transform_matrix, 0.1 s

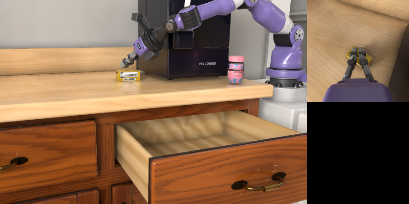R 509 -137 972, 41 -72 -56, -87 -50 0, 4. Camera 785 763 1061, -37 -90 -22, -93 38 0
matrix: 0.281 -0.867 0.412 0.509 -0.489 -0.499 -0.716 -0.137 0.826 0.000 -0.564 0.972; gripper: 0.004

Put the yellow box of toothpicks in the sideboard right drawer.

matrix: 0.281 -0.866 0.413 0.510 -0.489 -0.500 -0.715 -0.138 0.826 -0.001 -0.564 0.964; gripper: 0.007
